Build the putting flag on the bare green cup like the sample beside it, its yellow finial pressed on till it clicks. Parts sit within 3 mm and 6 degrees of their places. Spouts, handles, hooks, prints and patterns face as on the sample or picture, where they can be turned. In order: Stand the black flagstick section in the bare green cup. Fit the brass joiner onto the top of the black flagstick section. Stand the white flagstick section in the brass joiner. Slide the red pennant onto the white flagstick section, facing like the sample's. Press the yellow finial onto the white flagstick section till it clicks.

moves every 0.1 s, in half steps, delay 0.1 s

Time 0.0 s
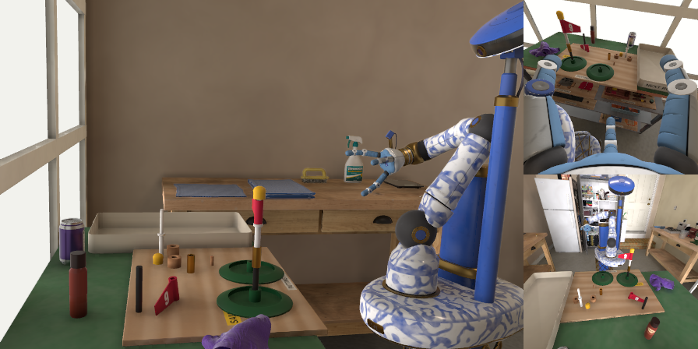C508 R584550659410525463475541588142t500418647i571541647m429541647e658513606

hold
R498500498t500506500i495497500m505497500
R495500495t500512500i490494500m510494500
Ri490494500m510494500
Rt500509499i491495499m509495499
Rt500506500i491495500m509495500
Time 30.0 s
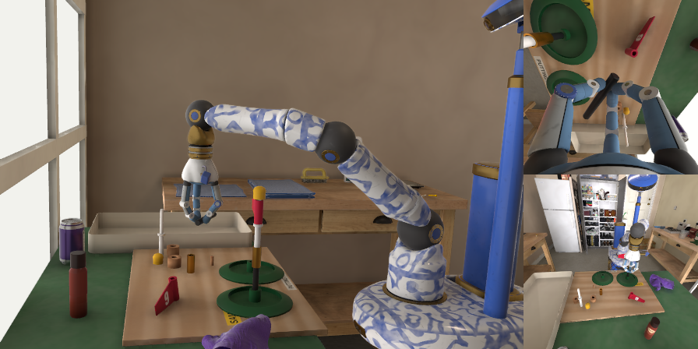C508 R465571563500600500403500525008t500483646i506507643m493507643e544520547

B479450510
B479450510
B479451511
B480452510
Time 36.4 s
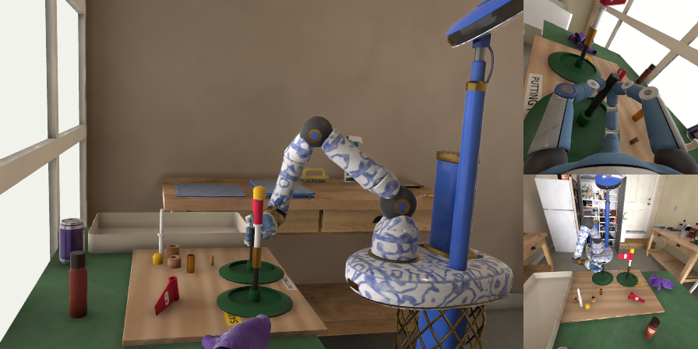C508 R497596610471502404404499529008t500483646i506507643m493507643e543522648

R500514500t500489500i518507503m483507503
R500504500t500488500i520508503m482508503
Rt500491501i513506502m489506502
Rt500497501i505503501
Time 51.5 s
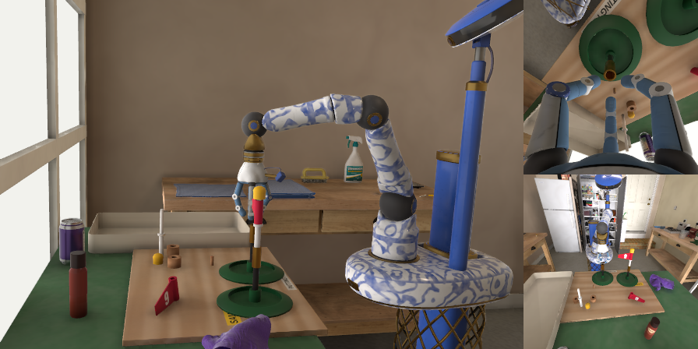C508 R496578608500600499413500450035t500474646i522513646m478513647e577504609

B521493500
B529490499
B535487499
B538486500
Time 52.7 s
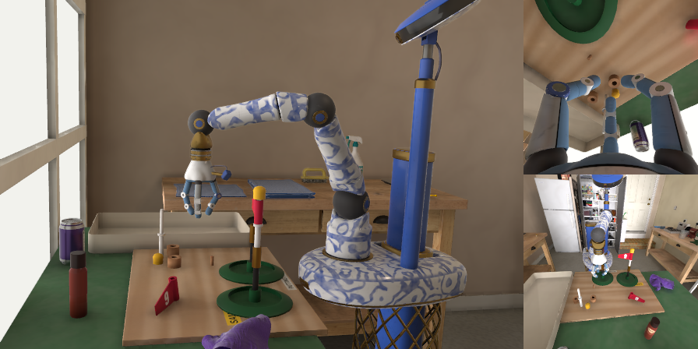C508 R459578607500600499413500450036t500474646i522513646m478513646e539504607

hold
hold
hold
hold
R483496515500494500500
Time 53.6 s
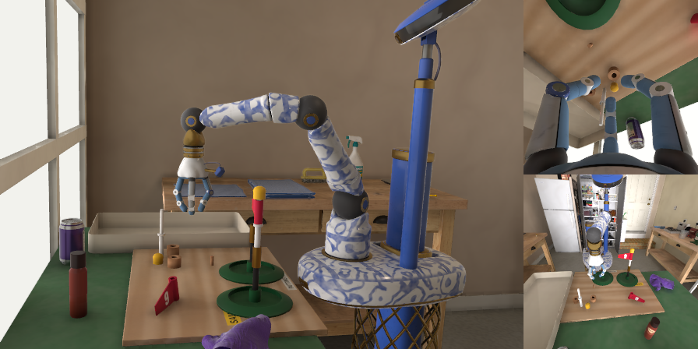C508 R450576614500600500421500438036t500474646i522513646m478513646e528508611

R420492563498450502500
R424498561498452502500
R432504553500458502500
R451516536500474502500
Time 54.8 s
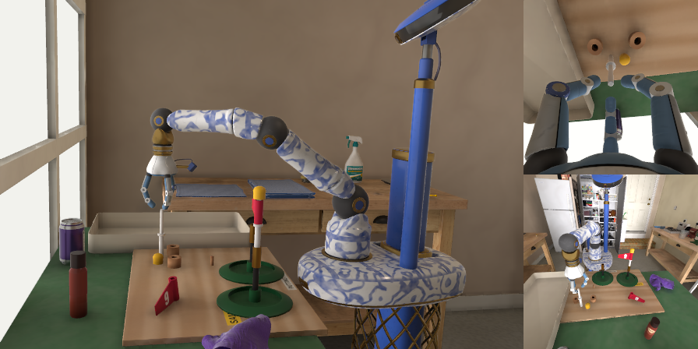C508 R428580631499600499456499410036t500474646i522513646m478513646e509522622

R500550500
R500554498t500502500i498499500m502499500
R502554500t500504500i497498500m504498500
R502552500t500504500i497498500
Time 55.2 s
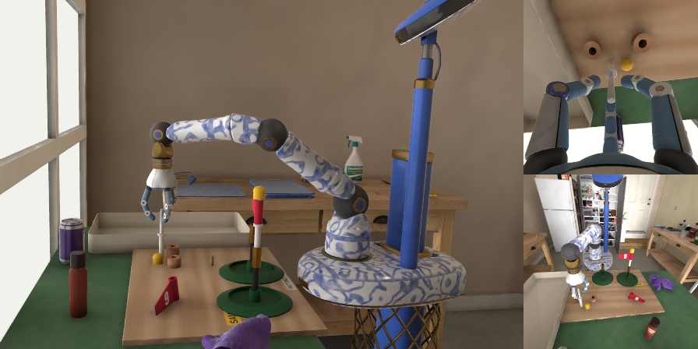C508 R428592631499600499456499410033t500476646i521512646m479512647e508523619

R500542500t500504500i497498500m504498500
R500530500t500504500i496498500m504497500
R500516500t500504500m504497500
Rt500504500i496498500m504497500
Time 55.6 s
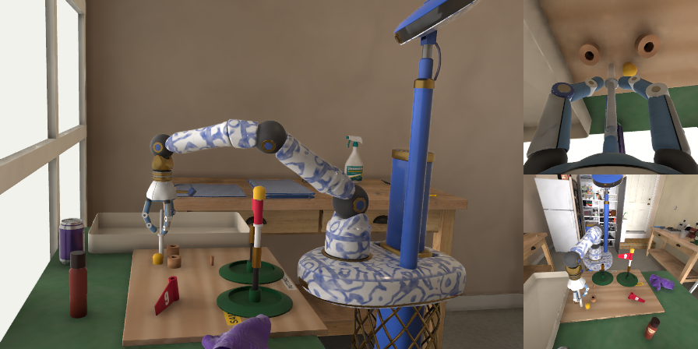C508 R428599631499600499456499410024t500480646i518510646m483510647e508525619

Rt500504500i496498500m504498500
Rt500504500i496498500m505498500
Rt500504500i496498500m505498500
Rt500504500i496497500m505497500
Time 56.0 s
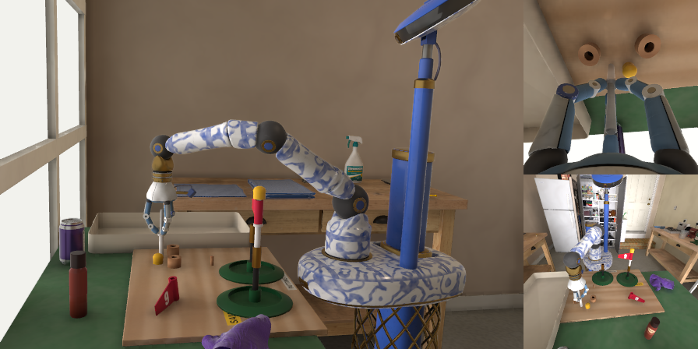C508 R428599631499600499456499410014t500485646i513508646m487507647e507525619

Rt500504500i496497500m505497500
Rt500504500i496497500m505497500
Rt500502499i497498498m504498498
Rt500505497i493496496m508496495
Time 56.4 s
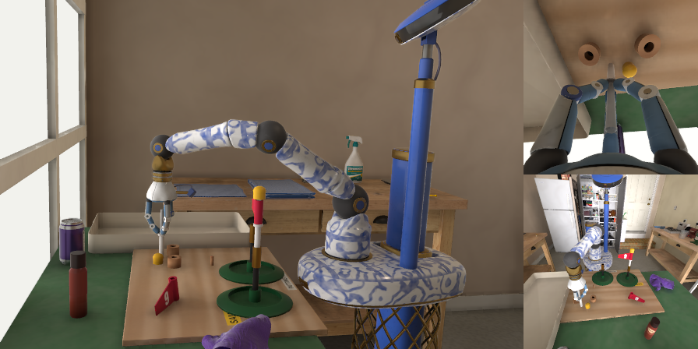C508 R428598631499600499456499410008t500488647i511506647m491506648e508525619

Ri493496495
Rt500506497i492496496m508495495
Rt500506497i492495495m508495495
Rt500507496i491495495m509494494
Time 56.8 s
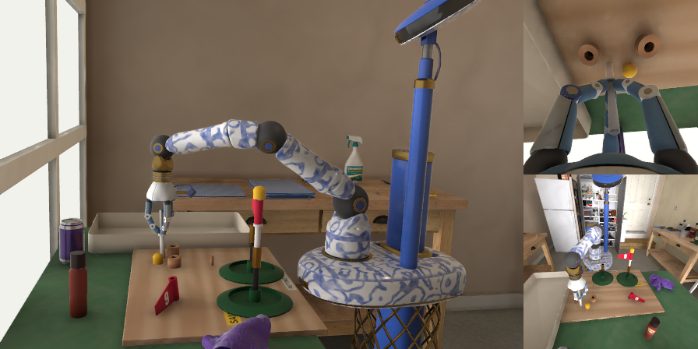C508 R428599631499600499456499410006t500488646i511506646m492505647e508525619

Rt500508496i490494494m510494493
Rt500509495i489494493m511493493
Rt500510495i488493493
R502494500i487493492m512493492
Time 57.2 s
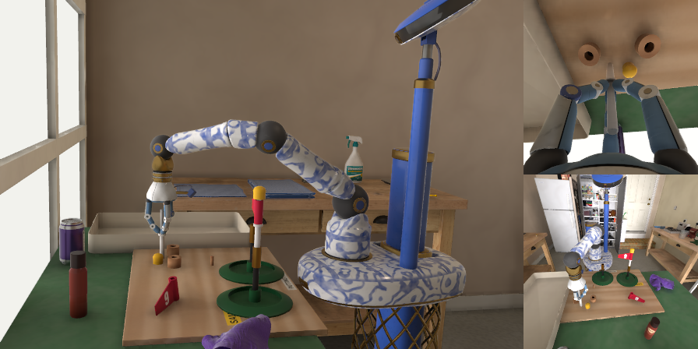C508 R428599631499600499456499410005t500488646i510505646m492504646e508525619

R504472500t500511494i486492492m513492492
R512448496
R538430489498498500500
R565422480498496500500e564438486
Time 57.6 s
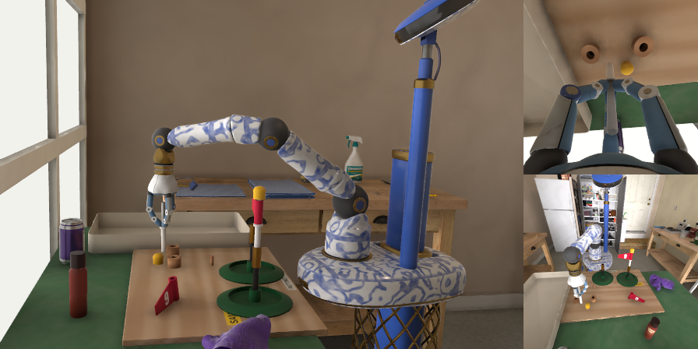C508 R430591630499600499456499410005t500489646i510505646m492504646e509522619

R587428471498496500500e583428481
R597440466500494498500
R603450466500494498500
R607454466498494498500
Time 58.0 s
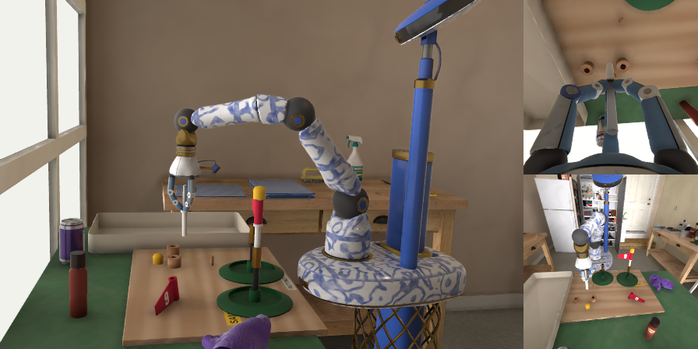C508 R451576623498600498460498408005t500489646i510505646m492504646e533503617

R609458464498494498500
R611460464498494498500
R609460464500494498500
R609460464500494498500
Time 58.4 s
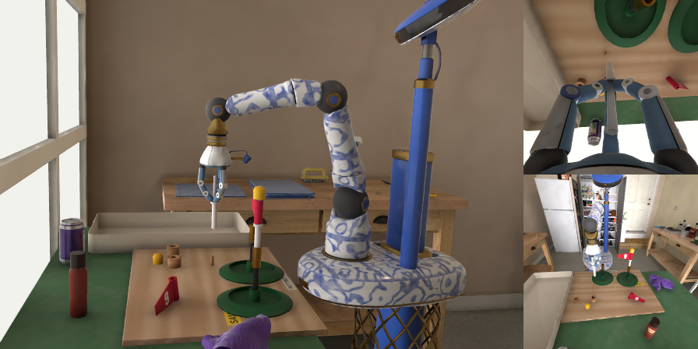C508 R475567615498600497464496407005t500489646i510505646m492504646e556492628

R603466466498494498500
R597470468
R575484475500498498500
R551498482
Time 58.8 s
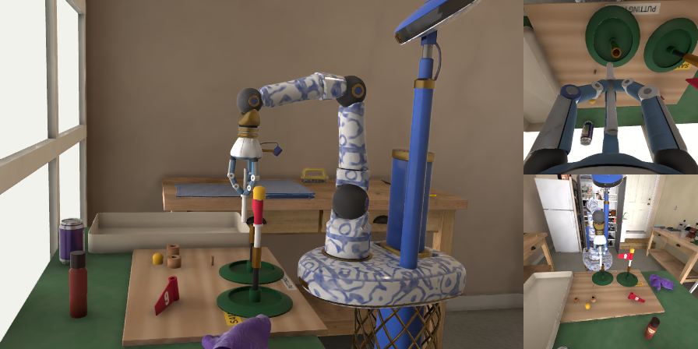C508 R494561609497600496467495406005t500489646i510505646m492504646e569489646

R526502489
Rt500512493i486491491
R502500500
hold
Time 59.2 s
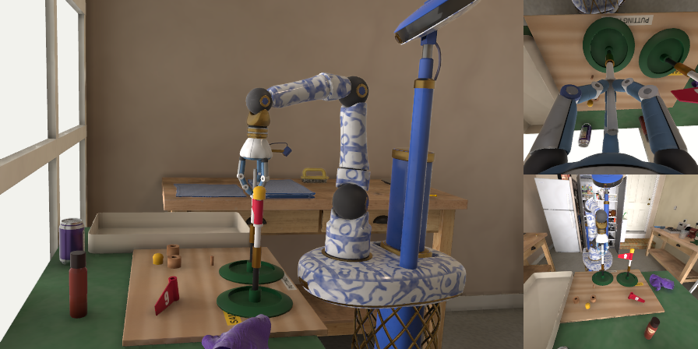C508 R498561608498600496467495406005t500489646i510505646m492504646e570489649

hold
R500500500
R500502498502500498500
R500506498
R500508500500500500500
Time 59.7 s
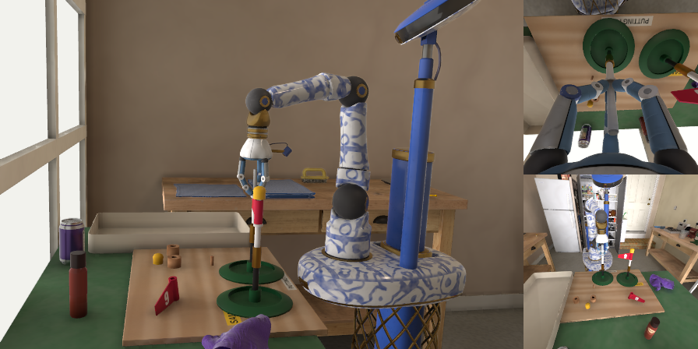C508 R498561608499600496467496406005t500489646i510505646m492504646e570489648

R502510502
R500508500
R500506498
hold
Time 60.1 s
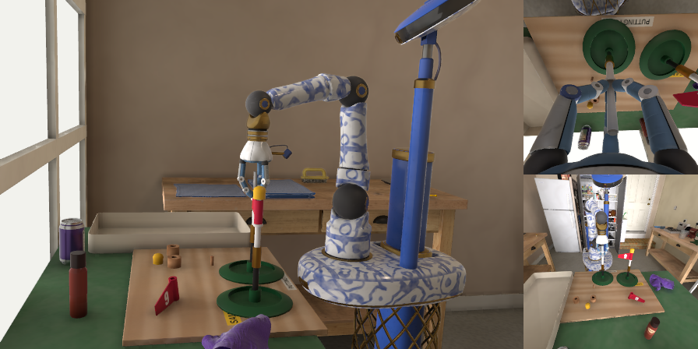C508 R498563608499600496467496406005t500489645i510505646m492504646e570489648

hold
hold
R500510500
R500518500
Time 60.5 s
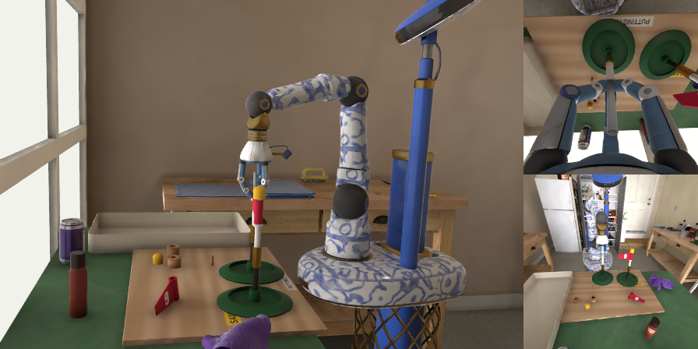C508 R498564608499600496467496406005t500489645i510505645m492504646e570489648

R500522500
R500524500500500500500
R500528500i487491492m512492492
R500528500
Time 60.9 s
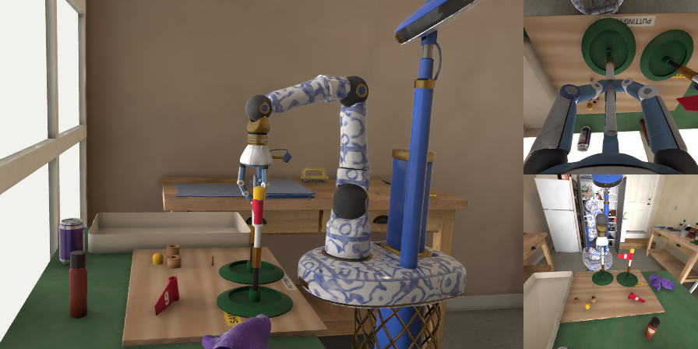C508 R498567608498600496467496406005t500488646i510505645m492504646e569489647

R500528500500500502500
R500528500
R500530502t500512494i486493491m514492491
R498536500
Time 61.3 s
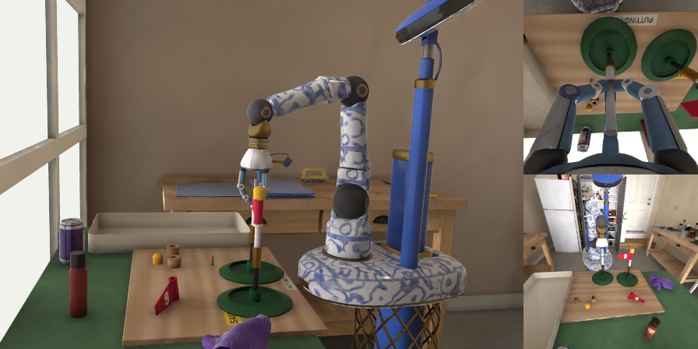C508 R498569608497600496467495406005t500488645i510505644m492504645e570489647

R500538498
R500534498
R500522498
R498510498t500508497i489494495m511494495
R498504498t500503499i496498499m504498499
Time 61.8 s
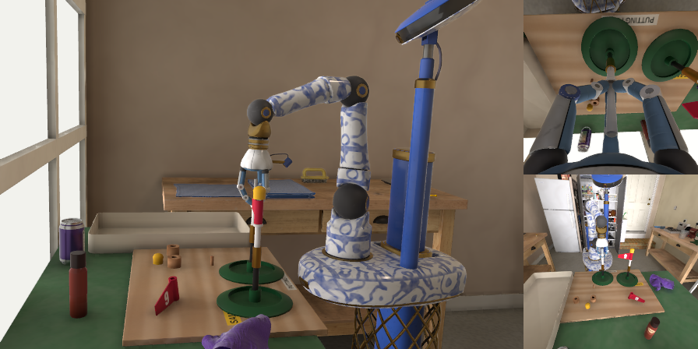C508 R498569608497600496467496406005t500489645i510506644m492504644e570489647

R500500498t500500499i500500499m500501500
R500498498t500499499i501501499m499501499
R500496500t500498499i501501499m498501499
Rt500498500i501501500
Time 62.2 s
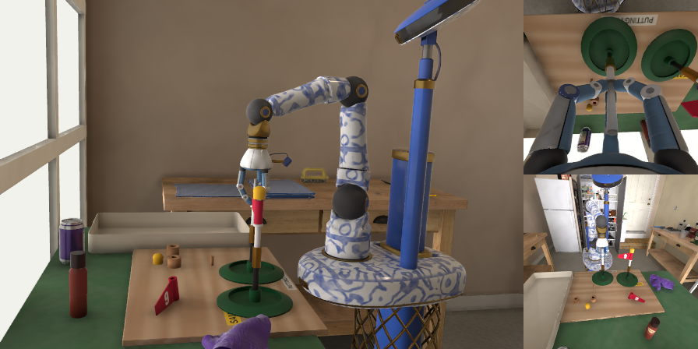C508 R498568608498600496467496406009t500487645i512507644m491506645e570489648

Rt500494500i505503500m493504500
Rt500490501i509505501m489506501
Rt500490501i508505502m489506502
Ri506503502
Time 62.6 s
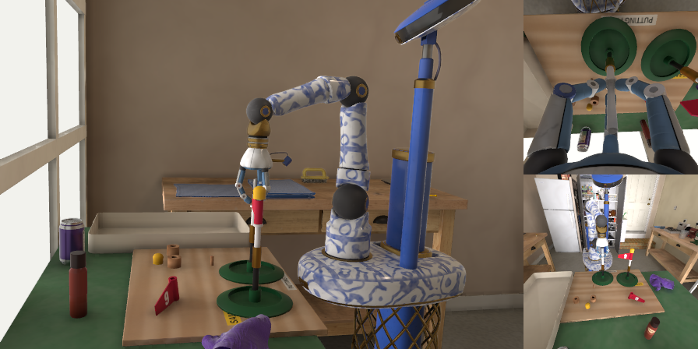C508 R498568608498600496467496406023t500479645i517510645m484509645e570489648

Rt500497501
Ri502501501m498501501
R500496500t500499501m498501501
R500472500i502501500
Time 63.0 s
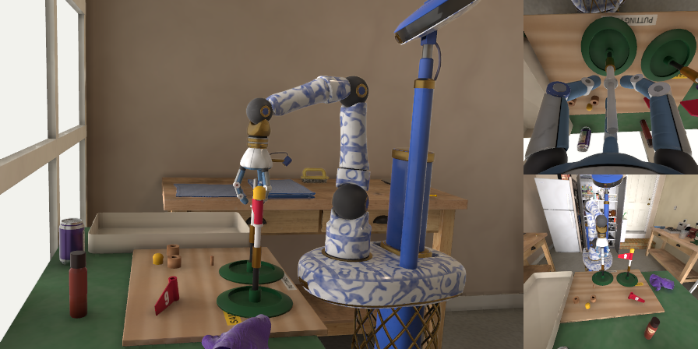C508 R498568608498600496467496406034t500475646i521512647m478512646e570489648

R496448498t500499500
R476448487
R451466474498500500500
R426506459496498498500
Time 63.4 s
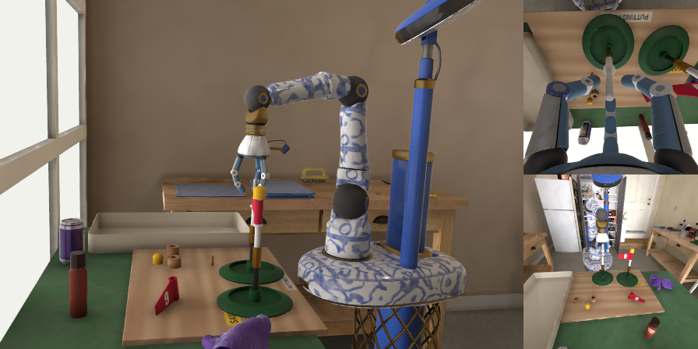C508 R493558605498600495467495406036t500474647i523513646m478513647e567489643

R412540453496498498500
R406558447496498500500
R408564445494498500500e424538395
R416564439494498500500
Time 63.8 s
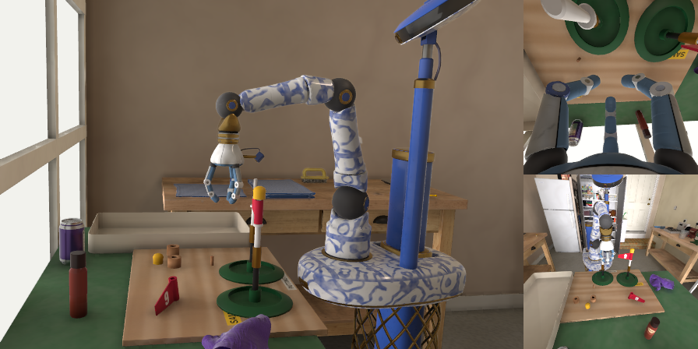C508 R474568594500600492469493405036t500474646i523513646m477513647e552495619

R423564429494498500500
R433566420494498500500
R443566414494498502500
R453564406494498502500
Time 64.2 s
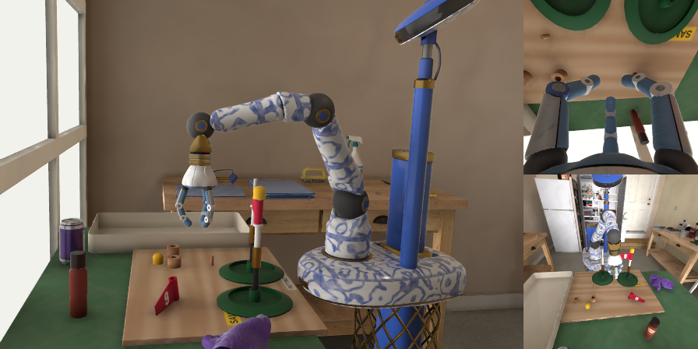C508 R461581579501599490470491405036t500474646i523513646m477513647e539504607

R460562401492498500500
R467562405
R471562411494498500500
R478554433e471558467
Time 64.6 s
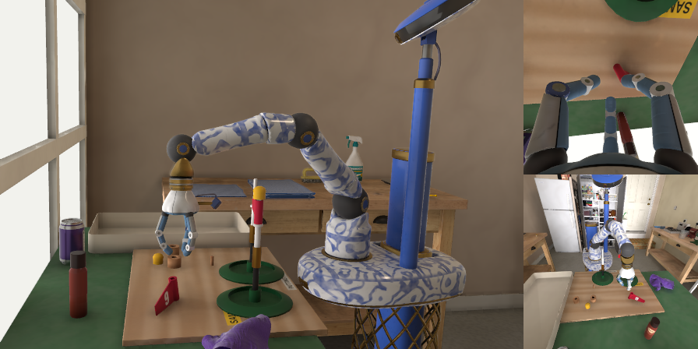C508 R452595556503599486472487405036t500474646i523513646m477513647e525521594

R486544458
R495524480
hold
hold
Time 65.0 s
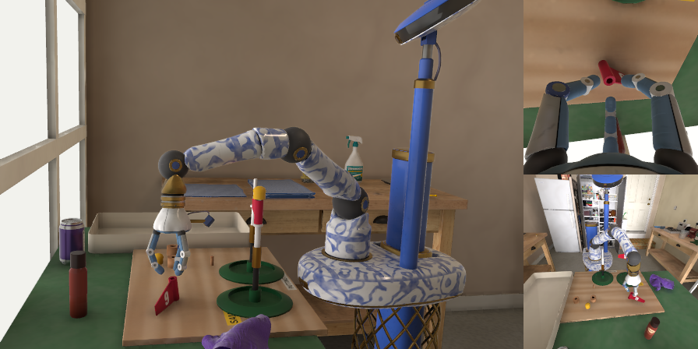C508 R450601550502599485472486405036t500474646i523513646m477513647e523527591

hold
R502516502
R504532504
R504540506
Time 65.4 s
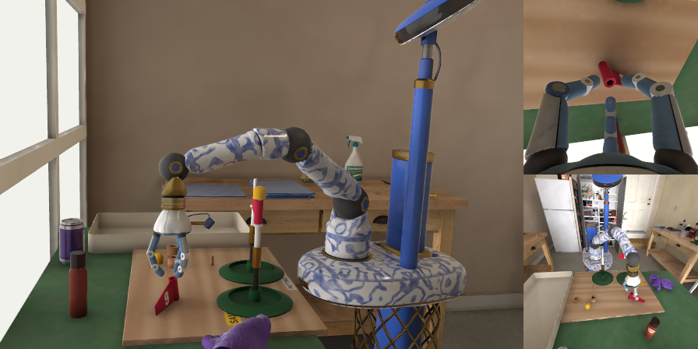C508 R451605551502599485472486405036t500474646i523513646m477513647e523527591

R504540506t500503500i498499500m503499500
R504534506t500508500i493496500m508496500
R502524504500500502500t500512500i490494500m511494500
R502512502t500512500i490494500m511494500
